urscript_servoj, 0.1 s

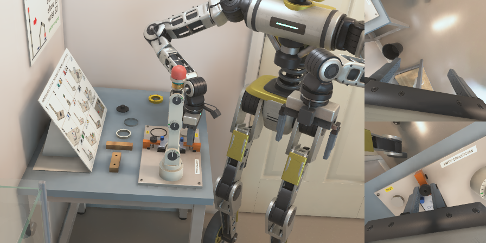R joints 39 56 -81 120 49 -76 137, 288 -208 58, 0 1 -100, 94 34 0, 25. L joints 90 38 -76 77 -93 104 -142, 528 235 353, 0 0 -100, 0 100 0, 110. Torso joints 455. Base. Camera 1469 452 936, -74 -44 -51, -55 83 8
servoj([0.6880, 0.9773, -1.4126, 2.0987, 0.8546, -1.3229, 2.3938]) # right
rq_move(198) # right
servoj([1.5715, 0.6691, -1.3219, 1.3392, -1.6284, 1.8132, -2.4784]) # left
rq_move(0) # left
set_torso([0.455])
set_base([0.000, 0.000, 0.0000])

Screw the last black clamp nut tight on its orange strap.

servoj([0.6579, 0.9799, -1.3748, 2.1011, 0.8499, -1.3340, 2.5609]) # right
rq_move(226) # right
set_base([0.000, 0.000, 0.0004])
